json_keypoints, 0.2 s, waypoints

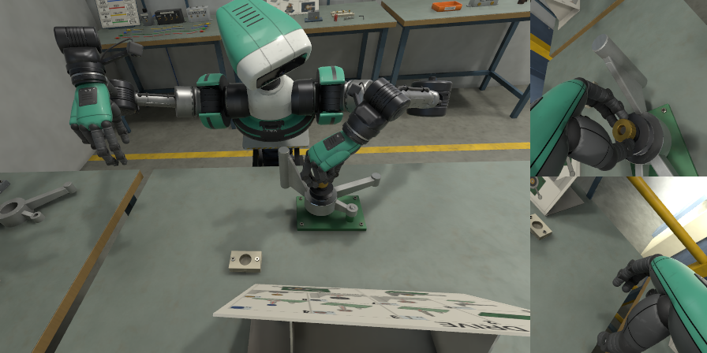R 539 -298 243, 0 0 -100, 97 26 0, 62, tips 15 8 124, 24 85 126, 6 86 125, -10 40 66, -21 39 59. L 528 143 125, 1 1 -100, -18 98 1, 22, tips 17 -28 124, 24 -66 125, 6 -65 125, -10 -42 56, -22 -42 51. Base. Camera 980 77 573, -72 -11 -69, -6 99 -9
{"right": {"points": [538.7, -297.8, 362.8, 499.3, -308.5, 242.7, 578.9, -287.3, 243.0], "thumb": [14.8, 8.1, 124.3], "index": [23.9, 85.3, 125.8], "middle": [6.1, 85.5, 125.5], "ring": [-9.7, 40.0, 66.0], "little": [-21.1, 38.6, 59.2]}, "left": {"points": [526.9, 141.4, 245.2, 523.7, 163.8, 125.4, 531.4, 122.1, 124.9], "thumb": [16.8, -28.2, 123.9], "index": [23.6, -66.3, 124.9], "middle": [6.3, -65.0, 124.7], "ring": [-10.3, -42.1, 56.3], "little": [-21.8, -41.7, 51.3]}, "base": [0.0, 0.0, 0.000]}

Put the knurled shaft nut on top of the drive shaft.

{"right": {"points": [538.7, -297.9, 362.5, 499.2, -308.6, 242.4, 579.0, -287.3, 242.6], "thumb": [14.8, 8.1, 124.4], "index": [23.9, 85.4, 125.8], "middle": [6.1, 86.1, 125.5], "ring": [-9.7, 39.9, 66.0], "little": [-21.0, 38.9, 58.5]}, "left": {"points": [527.6, 142.0, 244.7, 531.9, 155.9, 124.8, 523.9, 129.7, 124.7], "thumb": [16.1, -40.4, 120.7], "index": [22.7, -59.3, 123.1], "middle": [6.2, -59.6, 122.7], "ring": [-10.0, -42.0, 56.3], "little": [-21.1, -40.8, 52.0]}, "base": [0.0, 0.1, 0.000]}
